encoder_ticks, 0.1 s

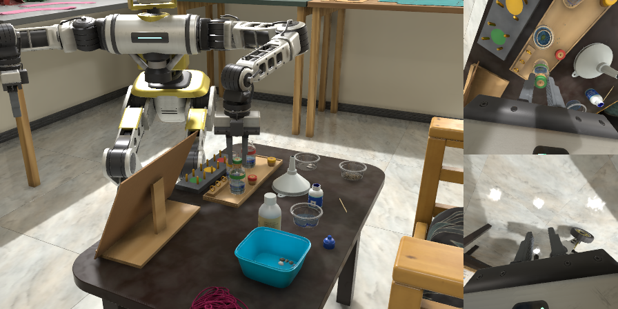R joints 74 77 -63 118 -88 102 -79, 361 -339 172, 0 -1 -100, -86 -51 0, 30. L joints 98 49 -107 84 96 -79 35, 506 296 101, 1 0 -100, -3 100 0, 24. Torso joints 33. Base. Camera 1608 361 586, -92 -7 -39, -7 100 -1
2889,2922,1333,3396,1045,3206,1145,30,3159,2611,835,3007,3138,1144,2450,24,33,0,0,2048

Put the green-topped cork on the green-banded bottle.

2889,2921,1333,3396,1045,3206,1145,30,3165,2612,839,3007,3142,1134,2450,0,33,0,0,2048
